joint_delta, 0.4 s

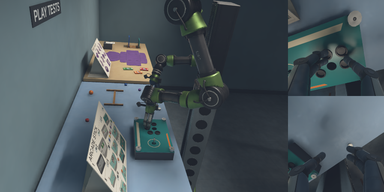R joints -3 -46 129 39 -70 103, 190 -149 143, 0 0 -100, -34 -94 0, 52, tips 0 -35 145, 12 34 147, -12 34 147. L joints -26 -39 115 41 -69 94, 173 102 80, 0 1 -100, -16 -99 -1, 38, tips 0 28 146, 12 -27 146, -12 -27 146. Torso joints 844. Base. Camera 79 1187 820, 11 -88 -46, -98 -17 8

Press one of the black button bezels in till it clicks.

R500500501500500500501t500500500i500500500m500501500 L502493529498481512505t500502499i500498500m500497500 B500500500
